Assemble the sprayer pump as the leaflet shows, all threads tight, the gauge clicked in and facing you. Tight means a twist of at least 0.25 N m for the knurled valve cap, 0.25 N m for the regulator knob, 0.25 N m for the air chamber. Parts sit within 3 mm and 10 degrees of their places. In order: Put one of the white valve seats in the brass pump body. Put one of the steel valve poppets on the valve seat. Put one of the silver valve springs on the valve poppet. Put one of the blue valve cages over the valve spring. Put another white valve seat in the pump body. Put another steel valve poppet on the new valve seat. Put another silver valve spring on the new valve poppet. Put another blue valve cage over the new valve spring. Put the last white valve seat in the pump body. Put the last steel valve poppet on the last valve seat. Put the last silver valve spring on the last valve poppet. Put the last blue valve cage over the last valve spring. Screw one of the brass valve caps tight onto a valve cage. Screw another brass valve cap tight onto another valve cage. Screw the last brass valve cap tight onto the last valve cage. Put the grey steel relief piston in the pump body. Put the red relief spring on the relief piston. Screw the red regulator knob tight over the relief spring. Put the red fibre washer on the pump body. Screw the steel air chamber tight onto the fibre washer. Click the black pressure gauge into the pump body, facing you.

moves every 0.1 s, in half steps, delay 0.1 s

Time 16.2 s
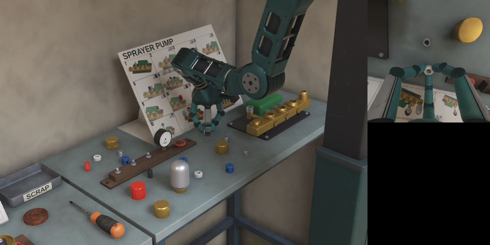C526 R508663592500600500414500449018t500483652i515508653m485509653e539604536

R563452508500482500500
R582450510500476500500
R594452512500474500500
R596454511500472500500
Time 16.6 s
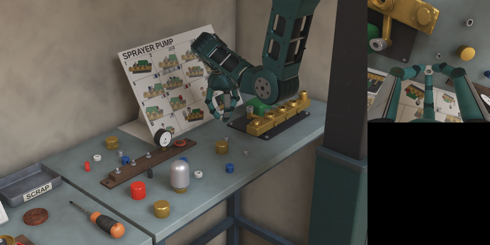C526 R525652594499600500424500435018t500483652i515508653m485509653e548606529

R596456511500472500500
R595458513501472498500
R592462513501474498500
R585468510500476497500
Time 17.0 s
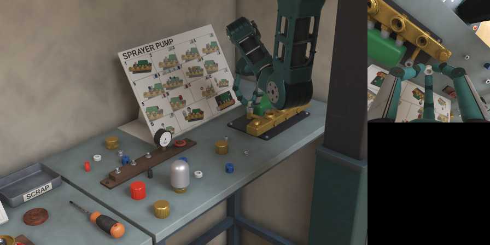C526 R546643597499600500439499421018t500483652i515508653m485509653e553607523

R562484506500482497500
R537500505501488498500
R519504502501494498500
hold
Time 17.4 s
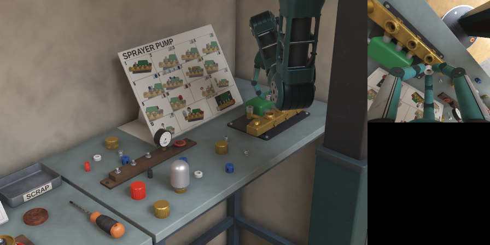C526 R555641598500600500447500415018t500483652i515508653m485509653e554607522

hold
hold
R498512499503500497500
R498526499505500497500
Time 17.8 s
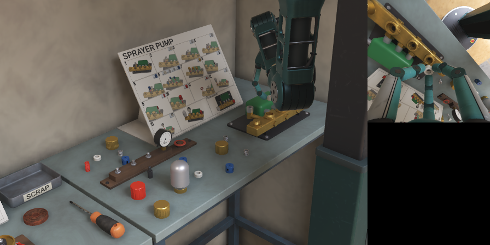C526 R555642598501600501447501415018t500483652i515508653m485509653e554607521

R500538497508500496500
R500544497509500495500
R500538497507500495500
R500526500505500497500
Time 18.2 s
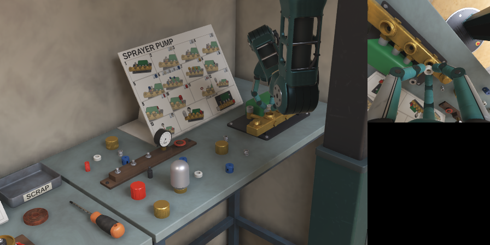C526 R555651598504600506447507415018t500483652i515508653m485509653e555607515

R500516500
R500508500
R498504499
hold
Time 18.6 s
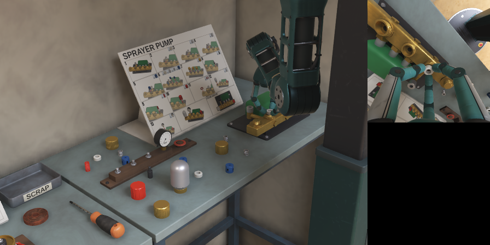C526 R555653598505600507447509416018t500483652i515508653m485509653e555606514

R498500496
R498500496499500502500
R500502500495500503500
R500502503489500507500
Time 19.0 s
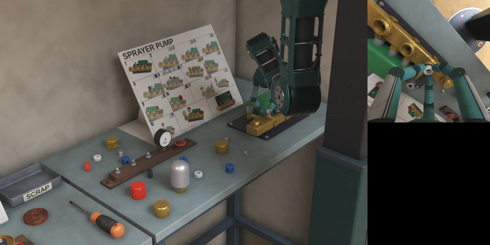C526 R555653597504600506447507415018t500482652i515508653m485509653e555607515

R502502504489500507500
R503500503493500505500
R502498501496500502500
hold
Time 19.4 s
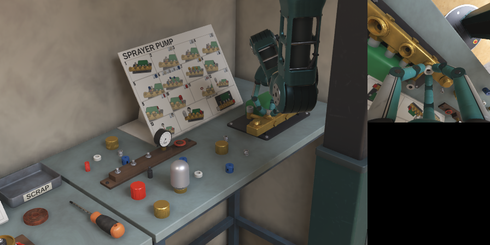C526 R555653598500600500447500415018t500482652i515508653m485509653e554607518

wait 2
Rt500502500i497498499m503498499
Rt500499500i499500500m501500500
Ri501500500m499501500
Rt500498500i501501500m499501500
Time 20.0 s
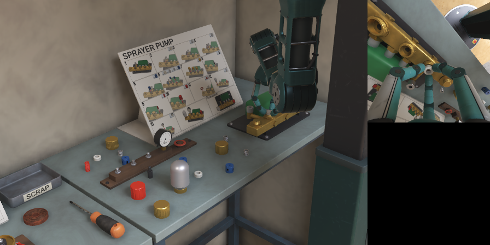C526 R555653598500600500447500415019t500481653i515509653m485509653e554607518

Rt500498500i502501500m498501500
Rt500497500i503502500m498501500
Rt500498500m497502500
hold
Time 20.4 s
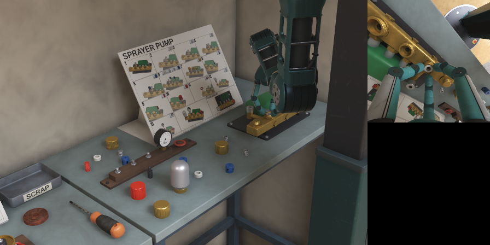C526 R555653598500600500447500415024t500479652i518510653m483510653e554607518

hold
hold
R498492499
R496478499
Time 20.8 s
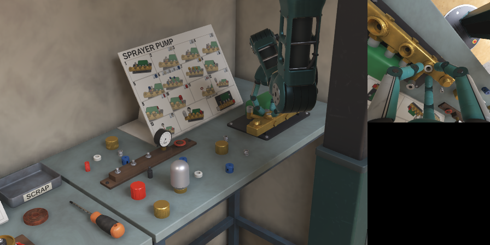C526 R555653598500600500447500415027t500478652i519511653m481511653e554607518

R485466493500496500500t500501500i498499499m503499499
R469462485500492500500t500505498i493496497m507496497
R449464474500488500500t500502500i497498500m503498500
R430468466500482500500t500502499i498499499m502499499
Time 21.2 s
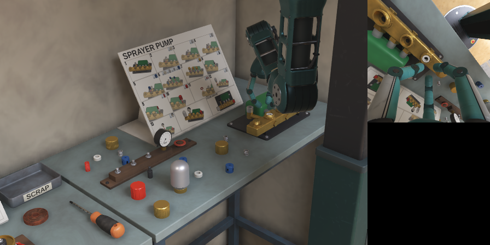C526 R549645594500600500452500412019t500481651i515508651m485509651e554607517

R416472460499478502500t500503499i497498498m503498498
R409476457499478502500t500500501i499500500m501500500
R407482456499478502500t500502500i496498499m504498499
R407488456499476502500t500501499
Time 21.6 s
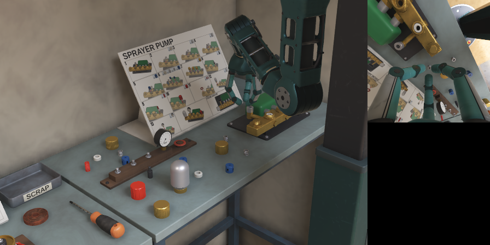C526 R529640585501600501467501406016t500482652i513508651m486508651e556607517

R407492456499476502500t500500501i502501501m498501501
R406496454499476502500i504502502
R403498455499476502500
R403500455497476500500t500499500
